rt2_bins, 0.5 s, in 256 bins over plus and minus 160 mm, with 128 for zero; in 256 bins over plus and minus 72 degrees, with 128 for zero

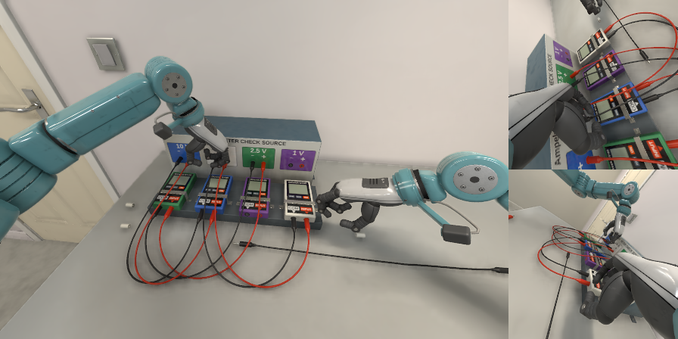R 474 -134 77, 0 26 -96, 39 89 24, 9, tips 18 30 106, 18 65 107, 6 44 73. L 586 177 116, 5 38 -92, -37 87 34, 9, tips 18 -30 106, 18 -65 108, 6 -43 73. Base. Head 6 38. Camera 194 9 421, 79 8 -61, 10 -100 0

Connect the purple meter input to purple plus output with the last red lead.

0 142 66 143 112 129 68 228 128 128 128 128 128 128 128 128 128 98 172 127 111 121 186 230 128 128 128 128 128 128 128 128 128 128 128 128 128 128
